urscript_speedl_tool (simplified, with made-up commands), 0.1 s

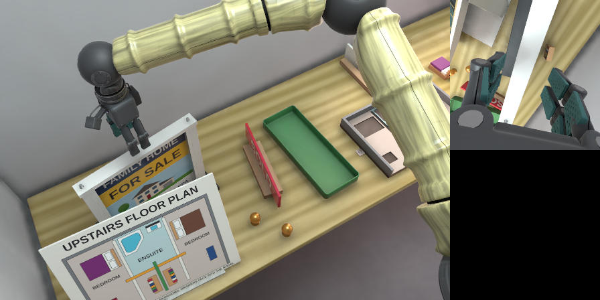R -273 785 609, 1 100 0, -63 0 78, 64. Base. Camera 1144, -5 81 58, 100 6 0

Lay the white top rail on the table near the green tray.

speedl(in_tool([0.003, -0.001, 0.043, 0.00, 0.00, 0.04]), a=5)
rq_move(109)
set_base([0.000, 0.000, 0.00])
